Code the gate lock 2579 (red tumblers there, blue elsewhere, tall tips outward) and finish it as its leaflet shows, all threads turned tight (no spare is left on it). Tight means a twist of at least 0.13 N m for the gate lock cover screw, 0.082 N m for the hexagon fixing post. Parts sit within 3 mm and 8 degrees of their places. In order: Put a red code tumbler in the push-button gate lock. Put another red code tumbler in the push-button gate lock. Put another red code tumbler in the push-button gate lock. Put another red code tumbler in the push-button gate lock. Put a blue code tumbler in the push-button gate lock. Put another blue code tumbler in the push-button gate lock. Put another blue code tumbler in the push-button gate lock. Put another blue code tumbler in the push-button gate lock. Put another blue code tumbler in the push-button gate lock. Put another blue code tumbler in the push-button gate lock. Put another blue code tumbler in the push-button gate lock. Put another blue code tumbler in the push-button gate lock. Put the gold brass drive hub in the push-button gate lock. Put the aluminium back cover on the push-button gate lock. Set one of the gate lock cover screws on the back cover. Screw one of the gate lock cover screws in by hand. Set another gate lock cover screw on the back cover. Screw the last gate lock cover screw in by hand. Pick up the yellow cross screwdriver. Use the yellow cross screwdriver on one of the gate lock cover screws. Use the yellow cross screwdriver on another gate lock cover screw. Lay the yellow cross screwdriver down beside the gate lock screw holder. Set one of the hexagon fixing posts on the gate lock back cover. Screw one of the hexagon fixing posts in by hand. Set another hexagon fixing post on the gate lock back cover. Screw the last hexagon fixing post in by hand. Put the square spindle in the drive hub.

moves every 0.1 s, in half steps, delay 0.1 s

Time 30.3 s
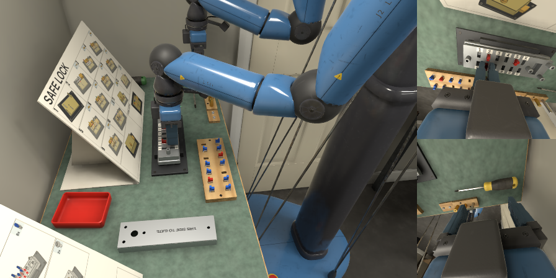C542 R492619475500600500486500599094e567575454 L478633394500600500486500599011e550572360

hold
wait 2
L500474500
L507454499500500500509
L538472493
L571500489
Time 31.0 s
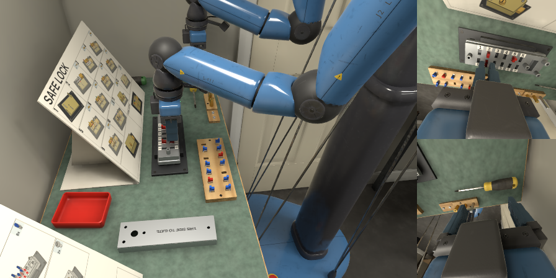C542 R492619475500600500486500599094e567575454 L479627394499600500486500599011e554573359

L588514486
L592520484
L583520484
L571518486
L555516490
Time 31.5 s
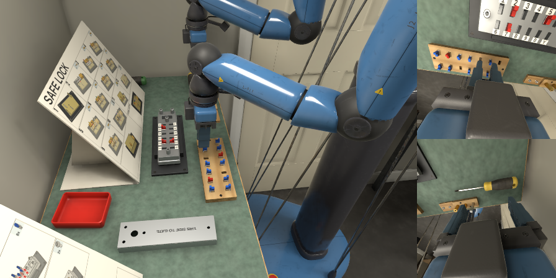C542 R492619475500600500486500599094e567575454 L503631390499600500486500599020e573576349

L541512493
L525506497
L513502499
L507502499
hold
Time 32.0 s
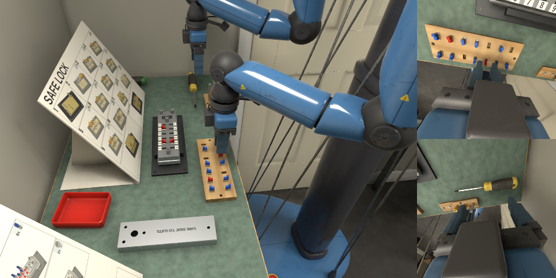C542 R492619475500600500486500599094e567575454 L511634388499600500486500599020e579575345

L500500500
hold
hold
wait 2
L500512500
L501524499
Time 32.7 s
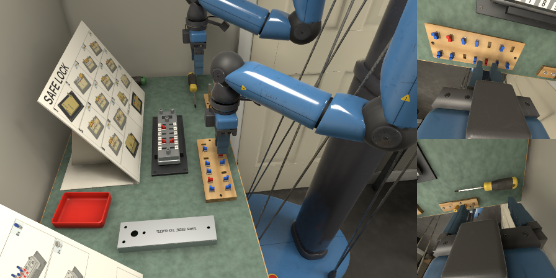C542 R492619475500600500486500599094e567575454 L511635388500600500486500599020e578575346

L501526499
L501520499
L500510500
hold
hold
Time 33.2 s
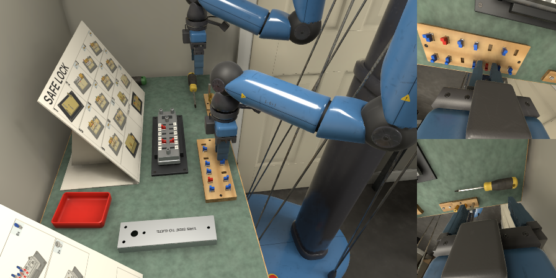C542 R492619475500600500486500599094e567575454 L511639388500600500486500599020e579575345

L500500500501500499480
hold
hold
hold
hold
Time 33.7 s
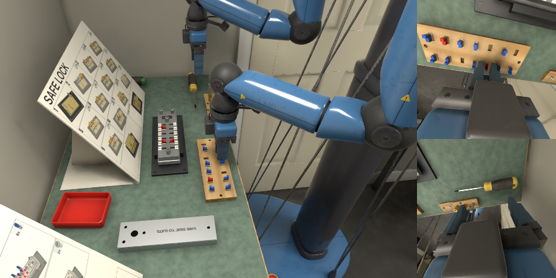C542 R492619475500600500486500599094e567575454 L511639388500600500486500599005e579575346

hold
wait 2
L500476500
L499452501
L493438504
L479434510
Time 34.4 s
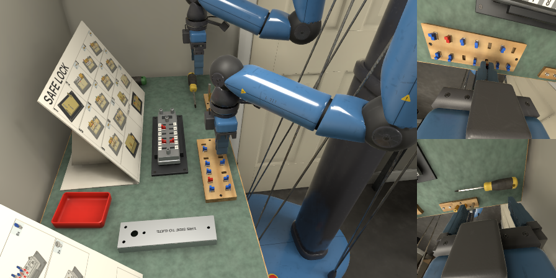C542 R492619475500600500486500599094e567575454 L511632388500600500486500599005e578575346

L450454521
L424480534
L412494540
L411498541
L421500537
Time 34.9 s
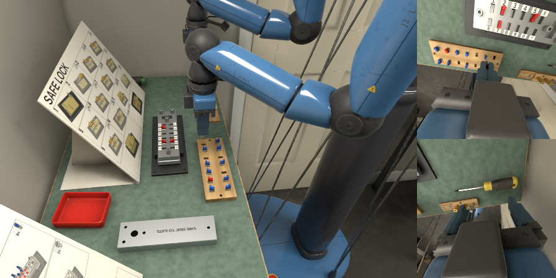C542 R492619475500600500486500599094e567575454 L493624396501600500486500599005e559574357

L432498531
L448498524
L460498517
L476500510
L487498507
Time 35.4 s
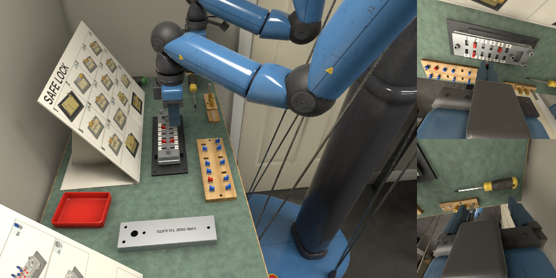C542 R492619475500600500486500599094e567575453 L477624403501600500486500599005e546571364

hold
hold
L500500500
hold
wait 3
L500514500
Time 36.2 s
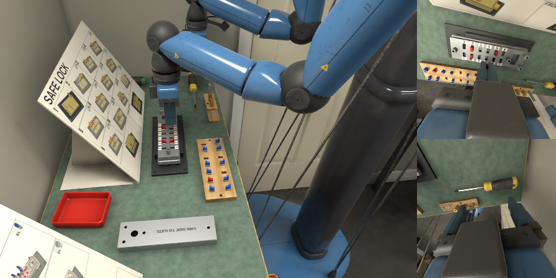C542 R492619475500600500486500599094e567575454 L476624404500600500486500599005e546570364

L501528499
L501528499
L500522500
L500522500
L500522500
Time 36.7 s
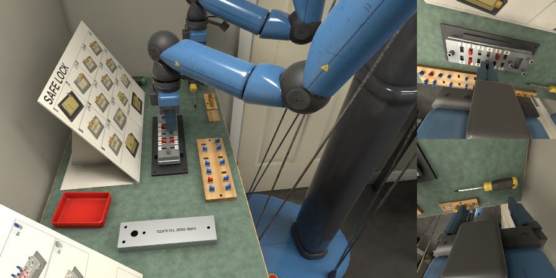C542 R492619475500600500486500599094e567575454 L476631404500600500486500599005e546570364

L500514500
hold
hold
L501502499499500501510
L500502500500500500506
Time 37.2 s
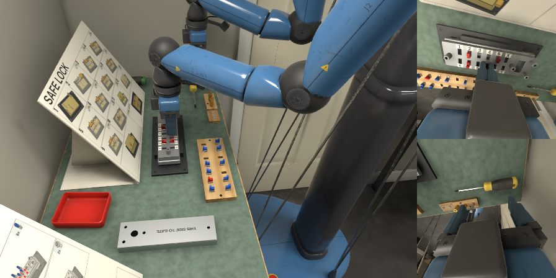C542 R492619475500600500486500599094e567575454 L476633404500600500486500599005e546570364

hold
hold
L500500500
hold
hold
